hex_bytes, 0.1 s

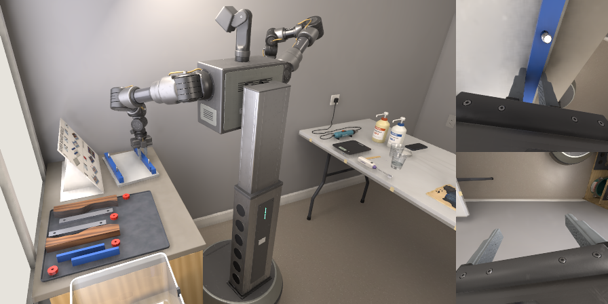R 268 462 1877, 0 100 0, -78 0 -62, 110. L -464 828 1537, 0 100 0, 84 0 54, 21. Base. Camera 869, 2 45 89, 100 -4 0

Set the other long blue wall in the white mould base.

800800800800800800000800800800800800800AB4800800800
